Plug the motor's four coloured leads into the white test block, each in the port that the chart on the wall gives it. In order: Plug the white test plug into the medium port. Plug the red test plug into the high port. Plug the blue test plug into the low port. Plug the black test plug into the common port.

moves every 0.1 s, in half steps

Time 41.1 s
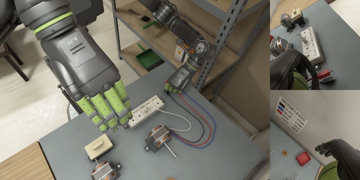C557 R483575295500600501568501427096t515488623i521606624m504606625r487607622l472604602e404570304 L537674364493599509572499569000t517464606i519447608m507456566r490459559l479459553e530634442

L444466476480494476500m500500501l500500501
L448472478478492474500
L452476480478494472500
L456482480476494472500
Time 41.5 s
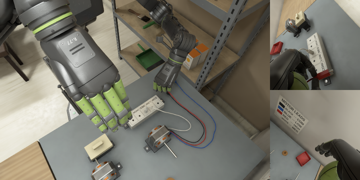C557 R482575295500600501568501427096t515488623i521606624m504606625r487607622l472604602e404570304 L526668359513599494568496573000t517464606i519447608m507456567r490458559l479459554e527638448

L458484480476494474500
L460484480478494474500
L460486478478494472500
L460488476476494472500
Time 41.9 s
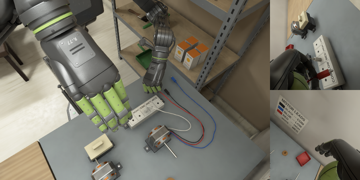C557 R483575295500600501568501427096t515488623i521606624m504606625r487607622l472604602e404570304 L519665354531593480565495576000t517464606i519447608m507456567r490458559l479459554e524642451

L460490476476494472500
L462490476476492472500
L464492472478492472500
L466494468478494472500
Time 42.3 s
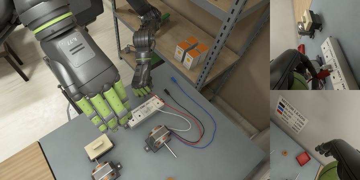C557 R482575295500600501568501427096t515488623i521606624m504606625r487607622l472604602e404570304 L511663347552578465559496581000t517464606i519447608m507456567r490458559l479459554e516648450

L468496462476494472500
L472500456476492472500
L480506450478494472500
L494510448482494474500i500504498m500500499
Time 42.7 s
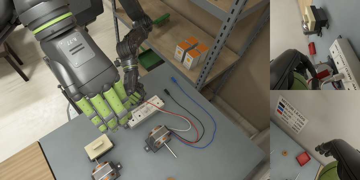C557 R482575295500600501568501427096t515488623i521606624m504606625r487607622l472604602e404570304 L505663337568559456555499584000t517464606i519447608m507456567r490458559l479459554e506654446

L504512456486496482500l500500499
L506506478492498490500
Lm500500499r499500499
Li501503499
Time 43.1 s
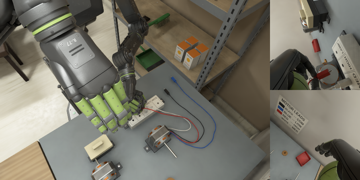C557 R482575295500600501568501427096t515488623i521606624m504606625r487607622l472604602e404570304 L506664330574550454553499585000t517464606i519447608m507456566r490458559l478459553e501656443

Lm499500500
Lr500500501l501500501
Lm500500501
L502498502
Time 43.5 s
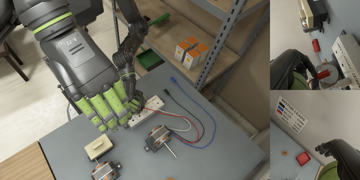C557 R482575295500600501568501427096t515488623i521606624m504606625r487607622l472604602e404570304 L506664331574550454553499585000t517464606i520447608m506456566r490458559l479459554e501656443

hold
L502496502
hold
hold
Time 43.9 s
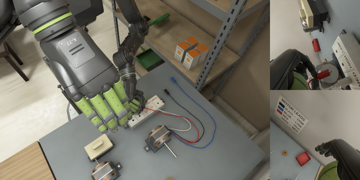C557 R482575295500600501568501427096t515488623i521606624m504606625r487607622l472604602e404570304 L507664330574550454553499585000t517464606i520447608m507456566r490458559l479459554e502656443

L498504500488500492500
L496510498478498484500
L494514502474498480500i500504498
L494512504474498480500
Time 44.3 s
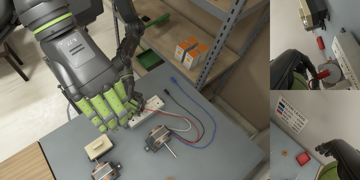C557 R482575295500600501568501427096t515488623i521606624m504606625r487607622l472604602e404570304 L506665330578537449553505585000t517464606i519447608m507456567r490458559l479459554e495659448

L496516502480498484500t501496499
L496520502488500488500t501497499
L498518502494500494500
L500512502
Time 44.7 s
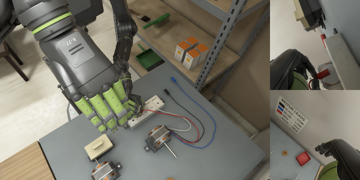C557 R482575295500600501568501427096t515488623i521606624m504606625r487607622l472604602e404570304 L505669330581525446553510584000t517464606i519447608m507456566r490458559l479459554e486662451

L500506504502500506500
L496504506506502512500
L494504506510504516500
L494506506512502518500t501496499
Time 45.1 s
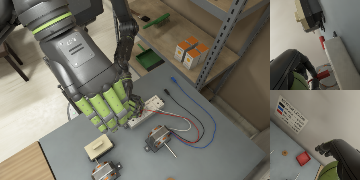C557 R482575295500600501568501427096t515488623i521606624m504606625r487607622l472604602e404570304 L505670330578532446553510584000t517464606i519447608m507456567r490458559l479459554e490661451

L494506506508502512500t501495498r500500499l500500499
Li501505497m500500499r500500498
Lt501494498m500500498r500499498l500499498
Lt501494497i501506496m500500497r500499498
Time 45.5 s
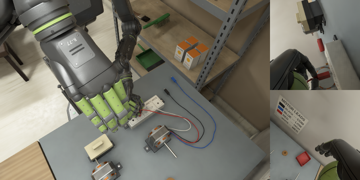C557 R482575295500600501568501427096t515488623i521606624m504606625r487607622l472604602e404570304 L504671331576538447554510584000t516464606i519447608m507456566r490458558l478459553e492660451

Lt502493497i502507496m500499498r500499498
L502508504l500500499
L502514504i501507496m500499499
L502520506m500500499
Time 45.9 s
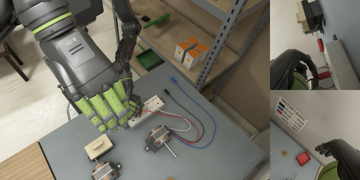C557 R482575295500600501568501427096t515488623i521606624m504606625r487607622l472604602e404570304 L504671330576538447554510584000t517463606i521447608m507455563r490457556l478458551e492660451

L502524506
L502522506
L504524506
L504526506
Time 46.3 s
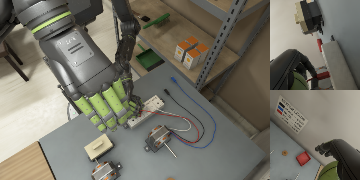C557 R482575295500600501568501427096t515488623i521606624m504606625r487607622l472604602e404570304 L504673331576537446554511583000t516463606i519447608m507455563r490457556l478459551e491661451

hold
hold
L502514504
L500504504
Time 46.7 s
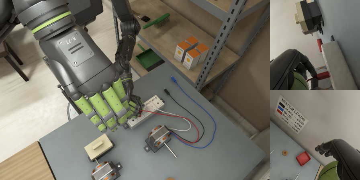C557 R482575295500600501568501427096t515488623i521606624m504606625r487607622l472604602e404570304 L504673331576537446554511584000t516463606i519447608m507455563r490457556l478459551e491661451

L502498502
L502492502
L500492502
Lt501495498i501506497
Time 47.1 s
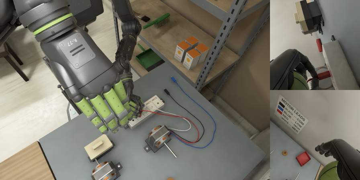C557 R482575295500600501568501427096t515488623i521606624m504606625r487607622l472604602e404570304 L504672331576538447554510584000t517463606i519448608m507455562r490457556l478459551e492660451

Lt501496499i501504498
Lt501496498i501505497m500500501
Lt501495498
Lt500497498i500501498m500501503r500501502l500501501
L498494506t500502499i499494499m500501507r500501504l501502505
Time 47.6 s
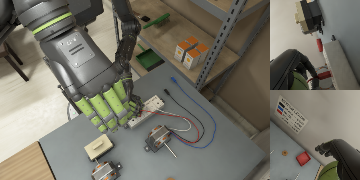C557 R482575295500600501568501427096t515488623i521606624m504606625r487607622l472604602e404570304 L504672331576538447553510584000t518464606i519447608m507456565r490458557l478459552e492660451

L492484522502500502500t500505500i499490500m500501509r500502508
L488478540508504508500t500506501i499491501
L504478550516508514500i499495500m499500504r500501505l500500502
L524482552524512520500t500501500l500500502
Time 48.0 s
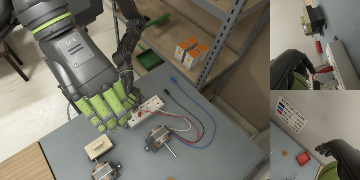C557 R482575295500600501568501427096t515488623i521606624m504606625r487607622l472604602e404570304 L504668339571548448556507583007t518469607i518437608m506456573r490460565l478461557e498658455

L534488546528514522500
L536492540528514524500m500500501l500500502
L534494534528514524500
L532496532528514524500
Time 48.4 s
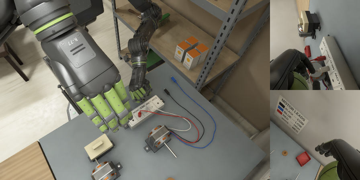C557 R483575295500600501568501427096t515488623i521606624m504606625r487607622l472604602e404570304 L511668347556569454564500577007t518469606i518437607m506457574r490460566l478461559e518647458

L530498530528514524500l501500501
L530500528528514524500
L530500526528512524500
L530500526530512524500
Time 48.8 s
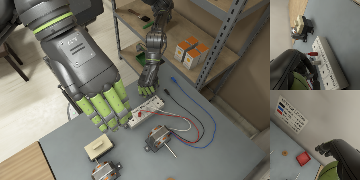C557 R483575295500600501568501427096t515488623i521606624m504606625r487607622l472604602e404570304 L518669353539586466571496570007t518469606i518437608m506457574r490460566l479461560e531635458

L530500528530514524500
L528500528528514524500
L528502528528514524500
L530504526528514524500
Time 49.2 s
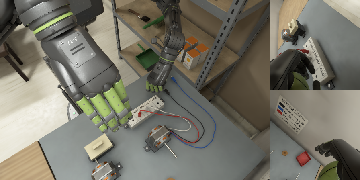C557 R483575295500600501568501427096t515488623i521606624m504606625r487607622l472604602e404570304 L524670360521596482579494561007t518469606i518437608m506457574r490460566l479461560e536627455

L530504528528514524500
L532506530528512524500
L534506532528512524500
L538508534528514522500
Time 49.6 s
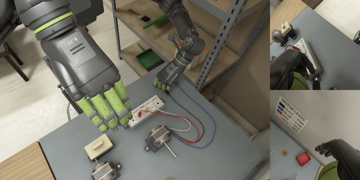C557 R483575295500600501568501427096t515488623i521606624m504606625r487607622l472604602e404570304 L531672367502600502585497553007t518469606i518437608m506457574r490460566l479461560e538624449

L546514542526512520500
L554520550522510518500
L560526558514506512500
L562530560
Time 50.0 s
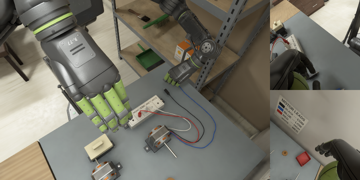C557 R483575295500600501568501427096t515488623i521606624m504606625r487607622l472604602e404570304 L543677378491598515588501547007t518469606i518437608m506457574r490460566l479461560e538622444

L556534554
L542532540
L522520522
hold
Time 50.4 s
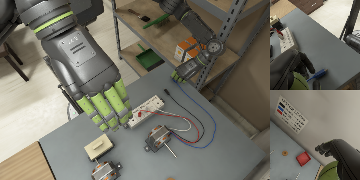C557 R483575295500600501568501427096t515488623i521606624m504606625r487607622l472604602e404570304 L551683385491598516588500547007t518469606i518437608m506457574r490460566l479461560e538623446

hold
hold
hold
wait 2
L496496500
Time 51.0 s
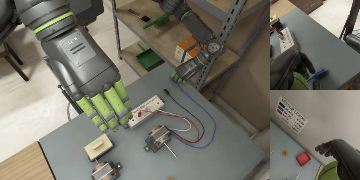C557 R483575295500600501568501427096t515488623i521606624m504606625r487607622l472604602e404570304 L551683385492598516588500547007t518469606i518437608m506457574r490460566l479461560e538623446

hold
hold
hold
L490518488
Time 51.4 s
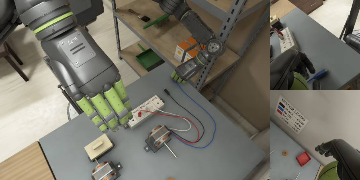C557 R483575295500600501568501427096t515488623i521606624m504606625r487607622l472604602e404570304 L551683384492598516588500547007t518469606i518437608m506457574r490460566l479461560e538623446

L484536478500498500500
L486536480
L494526492
L496514500
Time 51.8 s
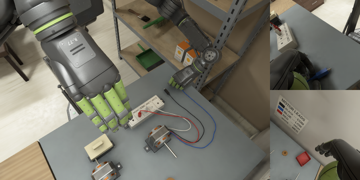C557 R483575295500600501568501427096t515488623i521606624m504606625r487607622l472604602e404570304 L549690381491598516588500548007t518469606i518437608m506457574r490460566l479461560e536625441

hold
hold
hold
Lt500495500i501505500
hold
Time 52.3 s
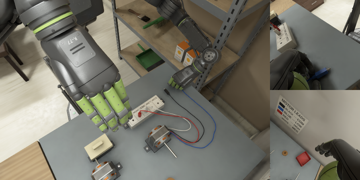C557 R483575295500600501568501427096t515488623i521606624m504606625r487607622l472604602e404570304 L549690381492598516588500548006t518468606i518438608m506457574r490460566l479461560e536626441

Li501505500
Li500505500
Li500505500
Lt500499500i500505500
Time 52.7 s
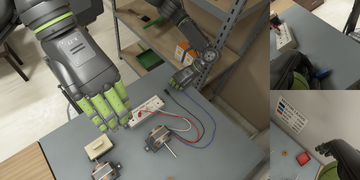C557 R483575295500600501568501427096t515488623i521606624m504606625r487607622l472604602e404570304 L549690381492598516588500548000t518464606i519444608m506457574r490460566l479461560e536626441

Lt500502500i500501500
Lt500499498i500502498m500500499r500500499l500500499
Lt501496497i501504497m500500497r500500497l500500497
Lt501495497
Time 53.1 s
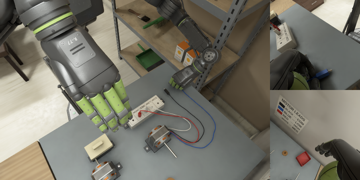C557 R483575295500600501568501427096t515488623i521606624m504606625r487607622l472604602e404570304 L549690381492598516588500548000t518464605i519446607m506457573r490460565l479461558e536626441

L498496500t500497499m500500497r500500497l501500497
L496482498t500499500i500502499m500500497r500500497
L494468496m500500497r500500497l500500498
L486452488t500498500m500500497r500499498l500499498
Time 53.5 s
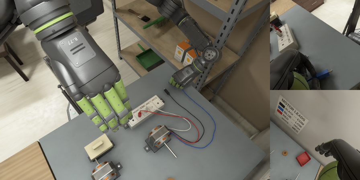C557 R483575295500600501568501427096t515488623i521606624m504606625r487607622l472604602e404570304 L548687380492598516588500548000t518464605i519446607m506456569r490460561l479461555e536625442

L476442478498500500500
L468440468492500496500e510484506
L460444460484502494500
L460456462476506492500
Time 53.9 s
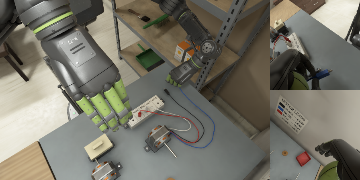C557 R483575295500600501568501427096t515488623i521606624m504606625r487607622l472604602e404570304 L543677375494599512588500547000t517464606i519446607m506456567r490459560l479460554e538622445

L464468466470508490500i500503499
L470476470468508490500t501497499m500499499r499499499
L472478474466508490500
L474482476466510490500t500497499l500500499
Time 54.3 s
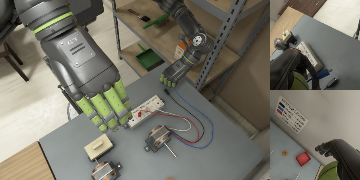C557 R483575295500600501568501427096t515488623i521606624m504606625r487607622l472604602e404570304 L535670365502599487591504541000t518464606i519446608m506456566r490459559l479460554e538624450

L474482476466510488500
L474484474466508488500
L474486474466508490500l500500501
L476488476468508490500
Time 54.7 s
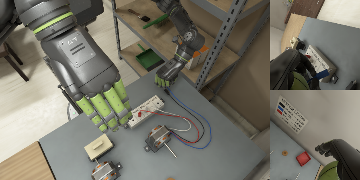C557 R483575295500600501568501427096t515488623i521606624m504606625r487607622l472604602e404570304 L530667359508592462594506533000t517464606i519446608m506456566r490458559l478459553e536627455

L476488476468508488500
L474488474466508488500
L474490474466508488500
L474490472466508488500e488518506
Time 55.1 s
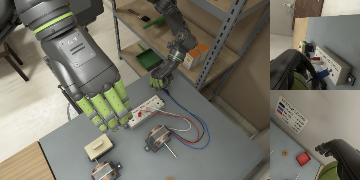C557 R483575295500600501568501427096t515488623i521606624m504606625r487607622l472604602e404570304 L526664353512581443596505527000t517464606i519446608m506456566r490458559l478459554e533632458

L474492470466510490500
L472494466468510490500
L472498462468508488500
L474502460468506488500
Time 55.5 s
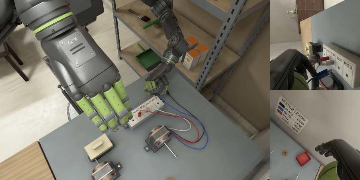C557 R483575295500600501568501427096t515488623i521606624m504606625r487607622l472604602e404570304 L520663345513564424598502519000t517464606i519446608m506456566r490458559l478459554e529637457

L476508460474506492500
L484506474484504496500
hold
hold
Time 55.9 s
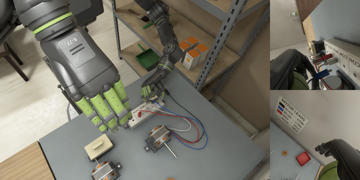C557 R482575295500600501568501427096t515488623i521606624m504606625r487607622l472604602e404570304 L517664338513550414599500515000t517464606i519446608m506456566r490458559l478459554e525641455

hold
hold
L496506504488500500500
L496512504474500500500
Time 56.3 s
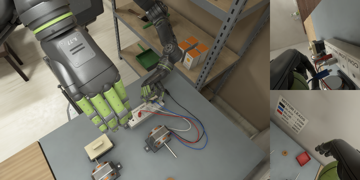C557 R483575295500600501568501427096t515488623i521606624m504606625r487607622l472604602e404570304 L516665338513545412599501515000t517464606i519446608m506456566r490458559l478459554e524642455

L498514506468498502500m500500501l501500500
L500514508470498502500
L500518508476498500500
L500520504482498500500
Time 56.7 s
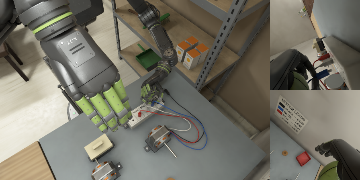C557 R482575295500600501568501427096t515488623i521606624m504606625r487607622l472604602e404570304 L516668339514527405599505515000t517464606i519446608m506456567r490458559l478459554e514650459

L498516502
L498512502
L498508504508500500500
L500504506514500502500
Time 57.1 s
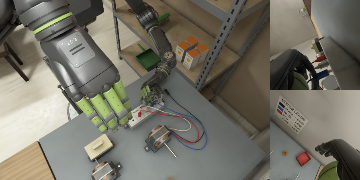C557 R482575295500600501568501427096t515488623i521606624m504606625r487607622l472604602e404570304 L516670339514526405599506516000t517464606i519446608m506456567r490458559l478459554e512651459

L500504508518502502500
L498504508520502504500
L498504506514502502500i501504498
Lt501496499m500500499r500500499l500500499
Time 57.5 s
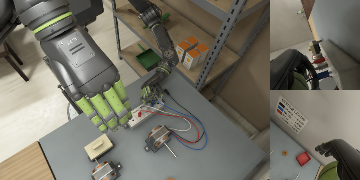C557 R482575295500600501568501427096t515488623i521606624m504606625r487607622l472604602e404570304 L516671340512538408599506515000t517464606i519446608m506456567r490458559l478459554e517648459

L500504502502500500500t501496498i501505497m500500498r500499498
Lt501495498i501506497m500500497l500499498
Lr500499498
L498504504t501494498i501507497m500499498
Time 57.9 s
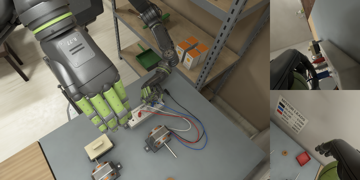C557 R482575295500600501568501427096t515488623i521606624m504606625r487607622l472604602e404570304 L516671340512538408599506516000t517463606i519446608m506456564r490457557l478459552e517648459

L498508504
L500514504t501494497l500500499
L500520504
L500524506
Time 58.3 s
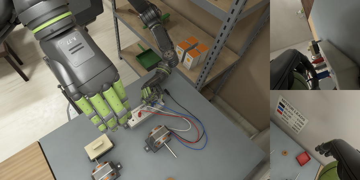C557 R482575295500600501568501427096t515488623i521606624m504606625r487607622l472604602e404570304 L516673340512538408599506516000t517463606i519446608m506455563r490457556l478458551e516648458

L502528506e498502498
L502526504
L502526506
hold
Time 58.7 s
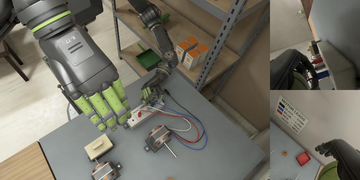C557 R482575295500600501568501427096t515488623i521606624m504606625r487607622l472604602e404570304 L516673340512537408599506516000t517462606i519446608m506455563r490457556l478458551e516648458

hold
hold
hold
L500516504
L498504504
